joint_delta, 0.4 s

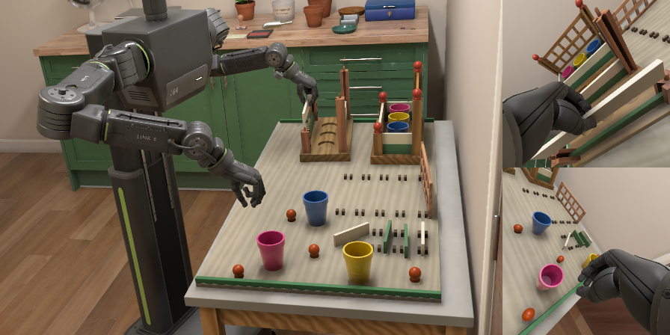R joints 96 75 -115 112 87 -35 -4, 480 -281 225, 0 0 -100, 76 64 0, 6, tips 12 30 104, 20 49 105, 5 49 106, -8 34 55, -18 33 50. L joints -51 26 52 131 43 -64 11, 240 495 168, -2 4 -100, -91 -42 0, 4, tips 13 -30 105, 18 -45 104, 4 -47 105, -8 -34 56, -18 -33 50. Torso joints 795. Base. Camera 1204 -1328 910, -51 75 -43, 85 52 -10

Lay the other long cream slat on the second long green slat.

R500500500500500500500501t500500500i500500501m500500500r500500500l500500500 L512483468481464528496496t501486495i499509496m500504498r500500500l500500500 B500500500
